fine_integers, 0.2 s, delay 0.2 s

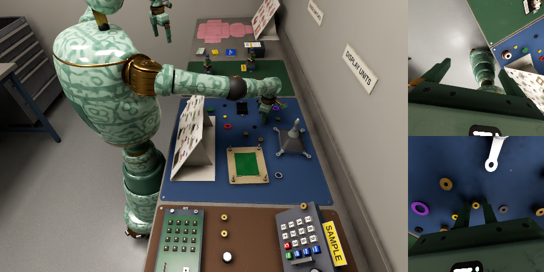R 563 -388 17, 0 0 -100, -95 -31 0, 28. L 391 205 337, 0 0 -100, 0 -100 0, 110. Base. Camera -249 -892 848, 43 55 -71, 75 -66 -5
56268,-38753,1677,-25438,18435,81,2794,39099,20529,33691,31410,24,-5,11000,0,0,0

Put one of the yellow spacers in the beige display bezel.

56225,-38744,1359,-25436,18432,54,2794,39065,20521,33709,31410,23,8,11000,14,11,0
